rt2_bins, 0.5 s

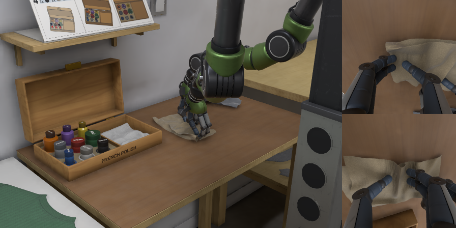R 560 -109 842, -21 12 -97, -98 -4 21, 30, tips 0 -24 145, 12 24 147, -12 24 147. L 461 -64 839, -6 -16 -99, 100 -1 -6, 12, tips 0 15 145, 12 -14 147, -12 -13 147. Base. Camera -586 964 1527, 70 -60 -39, -64 -76 1

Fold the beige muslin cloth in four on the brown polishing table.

0 124 128 129 128 122 128 154 128 121 128 128 131 128 128 131 128 128 128 128 128 128 128 226 128 128 128 128 128 128 128 128 128 128 128 128
